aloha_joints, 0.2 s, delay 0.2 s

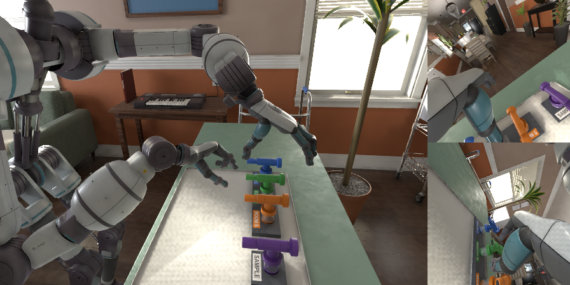R joints 29 22 -29 126 16 -50 -31, 639 -8 142, 70 0 -71, 36 86 36, 34, tips 21 21 153, 21 96 155, 8 55 92. L joints 113 22 -99 97 51 -70 79, 782 -87 248, 3 -1 -100, -99 10 -3, 119, tips 21 27 144, 30 -143 145, 6 -144 146. Torso joints 486. Base. Camera 702 -713 592, -14 89 -43, 99 14 -3
[1.972, 0.389, -1.723, 1.696, 0.894, -1.223, 1.373, 1.00, 0.021, 0.027, 0.144, 0.030, -0.143, 0.145, 0.006, -0.144, 0.146, 0.512, 0.388, -0.510, 2.197, 0.282, -0.869, -0.541, 0.28, 0.021, 0.021, 0.153, 0.021, 0.096, 0.155, 0.008, 0.055, 0.092, 0.486, 0.000, 0.000, 0.000]

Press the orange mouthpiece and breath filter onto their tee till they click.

[1.976, 0.388, -1.719, 1.693, 0.900, -1.226, 1.368, 1.00, 0.021, 0.027, 0.144, 0.030, -0.143, 0.145, 0.006, -0.143, 0.146, 0.513, 0.388, -0.510, 2.197, 0.282, -0.870, -0.541, 0.28, 0.021, 0.021, 0.153, 0.021, 0.096, 0.155, 0.008, 0.055, 0.092, 0.485, 0.000, 0.000, 0.000]
